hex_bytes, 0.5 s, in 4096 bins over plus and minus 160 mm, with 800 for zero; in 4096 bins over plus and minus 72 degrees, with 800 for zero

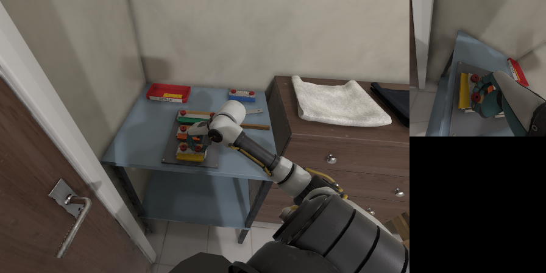R -15 554 479, 0 100 0, -85 0 52, 18, tips 14 31 124, 24 64 125, 6 64 124, -10 41 58, -21 40 52. Base. Head -39 44. Camera 611, 1 72 70, 100 -2 0

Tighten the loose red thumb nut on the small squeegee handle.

8018108077FA806C2BF878228047F78008008008008008008008008007F980D7F6800800800800800
